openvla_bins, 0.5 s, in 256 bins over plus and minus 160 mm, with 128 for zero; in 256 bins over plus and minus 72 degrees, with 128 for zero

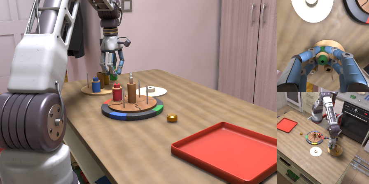R -104 -83 1273, 4 95 30, -50 28 -82, 9, tips 19 -13 146, 18 12 146, -18 12 146, -18 -13 145. Base. Camera 373, -4 -95 -30

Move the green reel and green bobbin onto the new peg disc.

129 153 136 128 128 128 0 128 126 128 128 130 129 128 131 129 128 126 128 128 128 128
